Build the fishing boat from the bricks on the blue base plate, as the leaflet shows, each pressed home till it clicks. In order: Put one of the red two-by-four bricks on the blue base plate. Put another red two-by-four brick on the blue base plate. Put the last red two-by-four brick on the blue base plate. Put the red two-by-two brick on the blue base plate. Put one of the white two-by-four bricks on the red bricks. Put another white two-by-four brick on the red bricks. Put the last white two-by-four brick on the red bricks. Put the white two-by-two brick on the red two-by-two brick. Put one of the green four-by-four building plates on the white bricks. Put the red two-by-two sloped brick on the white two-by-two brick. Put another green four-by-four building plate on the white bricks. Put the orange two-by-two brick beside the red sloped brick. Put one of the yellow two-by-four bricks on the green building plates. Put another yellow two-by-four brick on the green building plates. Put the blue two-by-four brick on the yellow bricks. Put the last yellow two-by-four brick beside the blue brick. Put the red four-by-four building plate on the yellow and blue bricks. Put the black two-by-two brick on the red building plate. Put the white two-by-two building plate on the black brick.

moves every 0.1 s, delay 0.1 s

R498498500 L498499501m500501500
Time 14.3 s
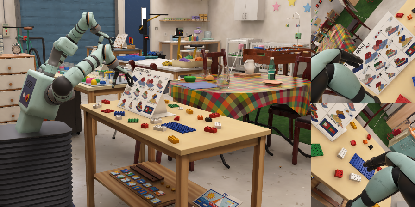C512 R457581731500600500587500550080t513490603i518589604m503590605e394571670 L424540822500600500414500450080t513510603i518411604m503410605e362529863

R496494501500501500500 L497499509t500494501i500506501m500506500
R492488502500504500500 L496499523t500489501i500511501m500512500
R485484505500507500500 L495502537500499500500t500489501i500512501m500512500
R479482507500509500500 L494506547500498500500t500491500i500508500m500507500
R475482510500510500500 L493510551500498500500t500489501i500506501e491518538
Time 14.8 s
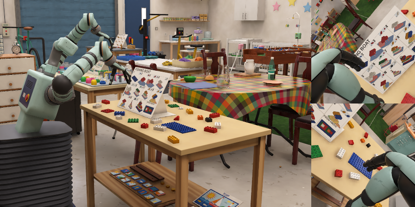C512 R452576732500600500590500543080t513490603i518589604m503590605e394569670 L423541834500600500414500449064t513500605i518423606m503422605e359531870

R473484514500511500500 L493512552500498500500t500499500i500501500m500502500e491521538
R477489521500512500500 L492513551500498500500t500496500i500501500e488522536
R483494528500512500500 L491515551500498500500t501483498i500511499m500507499e486523534
R487502530500512500500 L489519549500498501500t500500499i500500499m500503500e484526533
R488508527500511500500 L486523546500498501500t500494500i500504500m500505500
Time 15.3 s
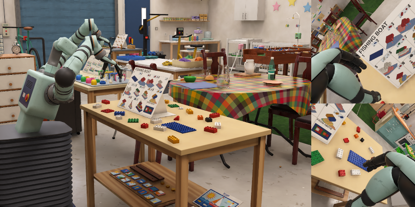C512 R441571743501600500598499522080t513490603i518589604m503590605e397562674 L419550862501600499416500446044t513486605i518431606m504427605e352542891

R489510522501509500500e522492513 L482528541501498500500t499509500i500496500m500499500
R491509516501507500500 L477533533501498500500i500498500m500499500
R494506509501504501500 L476536529500498500500
R496502503 L479537530500498501500
L487536534500498501500t500501500
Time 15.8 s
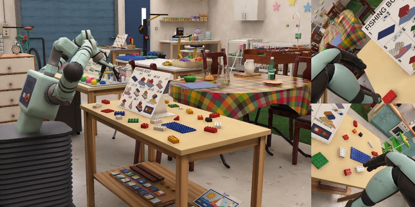C512 R437576752500600500600500509080t513490603i518589604m503590605e405556680 L410566881501600500418501443053t512493604i518428605m504428605e336557907

L496533539500498501500
R500499499 L503530543500498501500
L508527544500498500500
L508524539500498500500
L506521530
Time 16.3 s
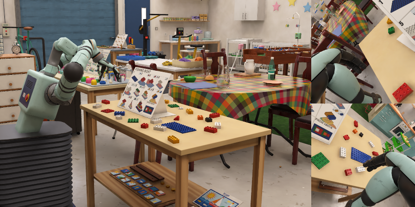C512 R437576753500600500600500509080t513490603i518589604m503590605e405557680 L409586905500600500420499440054t512494604i518428605m504427605e325570914

L503513518
L501504506
hold
hold
hold
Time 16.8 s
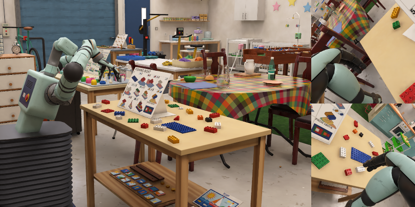C512 R437576753500600500600500509080t513490603i518589604m503590605e405556680 L410591912500600500420500440054t512494604i518428605m504427605e324574915

hold
L499498500
R498498498 L499497499
hold
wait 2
R499497499 L498497499
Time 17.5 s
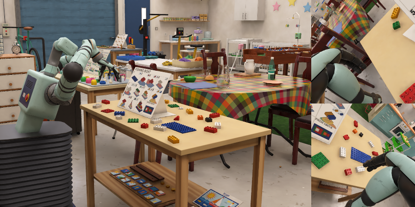C512 R437576753500600500600500509080t513490603i518589604m503590605e404556680 L410591912500600500420500439054t512494604i518428605m504427605e324574915

R497491498500500499500e474477499 L497489499500500499500e500495499
R496482497e449454500 L497480499e498484496
R495473497e448445505 L495472498501500499500e498475494
R496471498501500499500e457447510 L496471498e500475494
R500476499e470453510 L500476500e501476494
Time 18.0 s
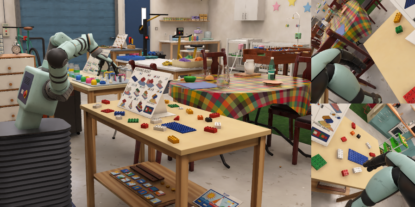C512 R435567752501600500600499509080t513490603i518589604m503590605e387540680 L409581911501600501420501439054t512494604i518428605m504427605e323567914

R502480500e480458509 L502481500e500478495
R503481501e484460509 L502482500e500479495
R502483501500500500500e491464508 L501484500e500480495
R501489500e500470504 L500490500499500500500e499483496
R501497500e504484502 L501498500
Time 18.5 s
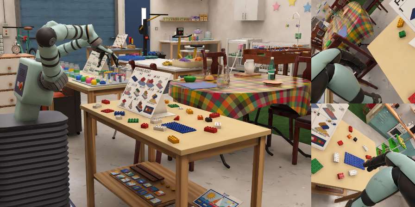C512 R436557752501600500600499509080t513490603i518589604m503590605e374517685 L410571912500600500420501439054t512494604i518428605m504427605e322554911

hold
hold
R500498500500500500500 L500497500
hold
R498497498 L497500498
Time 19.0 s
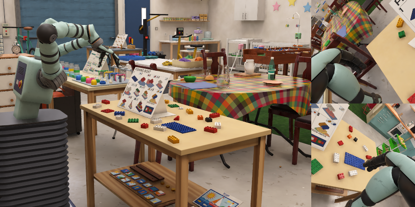C512 R437557753500600500600500509080t513490603i518589604m503590605e375513685 L411572912500600499420500440054t512494604i518428605m504427605e322552910

L498510496
L499523496
L500535498
L500542500
L499544500500499500500
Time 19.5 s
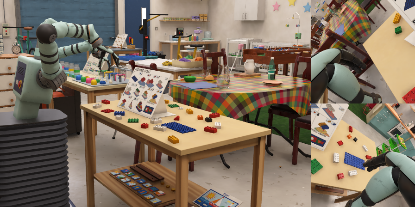C512 R437557752500600500600500509080t513490603i518589604m503590605e375513685 L410585911500600500420500439054t512494604i518428605m504427605e320556911

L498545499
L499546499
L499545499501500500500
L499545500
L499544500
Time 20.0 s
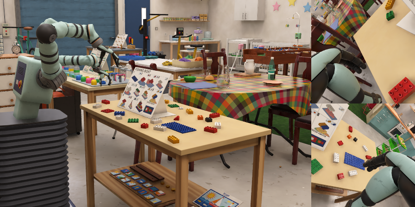C512 R437557752500600500600500509080t513490603i518589604m503590605e375513685 L410611911500600500421500439054t512494604i518428605m504427605e318567912

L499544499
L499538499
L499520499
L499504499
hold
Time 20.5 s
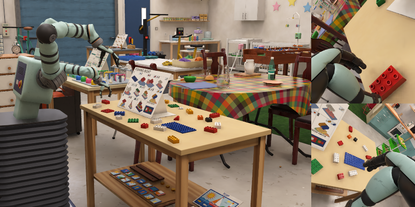C512 R437557753500600500600500509080t513490603i518589604m503590605e375513685 L410630911500600500421500439054t512494604i518428605m504427605e318577912

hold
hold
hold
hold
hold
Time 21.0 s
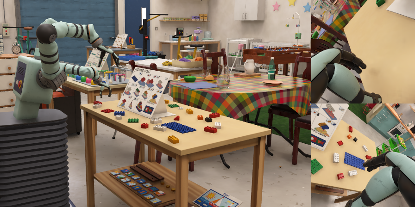C512 R437557753500600500600500509080t513490603i518589604m503590605e375513685 L410630911500600500421500439054t512494604i518428605m504427605e318577912

L493496491500499500500
L486494482500498500500
L480496473500497500500
L477500468500496500500
L480502471500497500500
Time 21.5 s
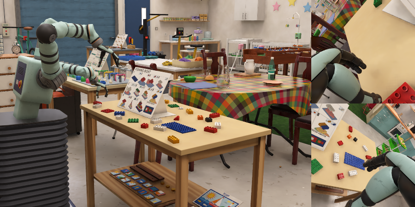C512 R437557752500600500600500509080t513490603i518589604m503590605e375513685 L405629904500600501423501437054t512494604i518428605m504427605e316576912

L485502476499498500500
L491501486
hold
hold
hold
L499503499t500495500i500505500m500505500
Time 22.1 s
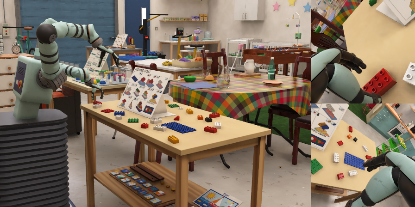C512 R437557752500600500600500509080t513490603i518589604m503590605e375513685 L398630894500600500425500434054t512494604i518428605m504427605e314576912

L499507499500500501500
L499508500t500495500i500505500m500505500
L500508500t500495500i500505500m500505500
L500508499t500496500i500505500m500505500
L499507499t500496500i500505500m500505500
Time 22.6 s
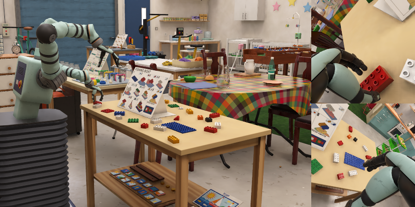C512 R437557752500600500600500509080t513490603i518589604m503590605e375513685 L398634894499600500425500434043t512489604i518433605m504433605e315578912

L499504500t500496500i500505500m500505500
L499502500t500496500i500505500m500505500
Lt500496500i500505500m500505500
L499500499t500496500i500505500m500505500
L499500499t500501500i500503500m500502500
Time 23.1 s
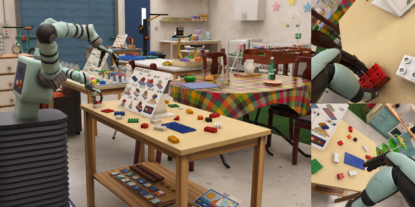C512 R437557752500600500600500509080t513490603i518589604m503590605e375513685 L398637894499600500425500434030t513484605i518441605m504441605e314580912

L499498499t501493499i500504499
L499489499t501485497i500508498m500503499
L500476500500499500500t502479495i500511497m500505498
L500463500500495500500e504478502
L499454499500492500500t502480495i499513496m500508498
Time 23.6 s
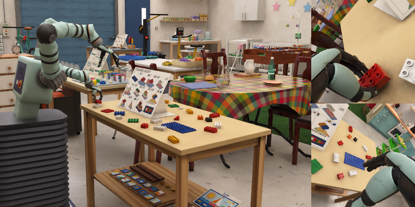C512 R437557753500600500600500509080t513490603i518589604m503590605e375513685 L398634894500600500425500434027t513482604i518443605m504442605e314578912

L498451499500490500500
L497451500500488500500
L496451500500488500500
L493452500500488501500
L486454499500488501500
